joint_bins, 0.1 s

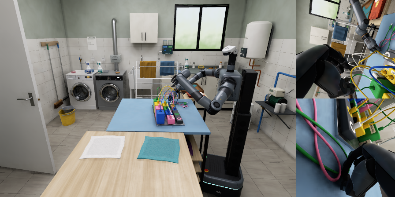R joints 62 66 -84 103 80 -15 -34, 626 -138 6, 44 3 -90, 19 97 13, 0, tips 17 37 108, 24 50 109, 6 44 70, -13 41 62. L joints 23 60 7 107 -78 70 108, 534 205 320, 63 -20 -75, -1 97 -26, 36, tips 17 -20 124, 26 -73 125, 6 -73 125, -15 -73 121. Torso joints 705. Base. Camera 286 1746 736, 29 -89 -34, -95 -31 0

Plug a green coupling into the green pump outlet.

121 129 134 130 105 126 150 1 127 126 130 128 130 130 128 128 127 128 128 127 128 128 128 128 128 128 128 96 128 128 128 128 128 128 128 128 128 128 128 128 128 128 128 128
